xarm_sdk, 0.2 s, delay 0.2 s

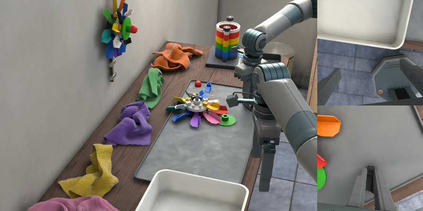R 425 -459 26, 0 0 -100, -81 -58 0, 15. L 492 231 227, 0 0 -100, 0 -100 0, 128. Camera 720 1313 1048, 2 -86 -51, -100 -3 0
right.set_servo_cartesian([424.6, -458.5, 26.1, -179.8, 0.0, -54.4])
right.set_gripper_position(100)
left.set_servo_cartesian([492.1, 231.2, 227.3, -179.9, 0.1, 0.0])
left.set_gripper_position(850)

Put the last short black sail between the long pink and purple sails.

right.set_servo_cartesian([448.9, -446.8, 79.8, -179.8, 0.0, -57.2])
right.set_gripper_position(1)
left.set_servo_cartesian([492.1, 231.2, 227.3, -179.9, 0.0, 0.0])
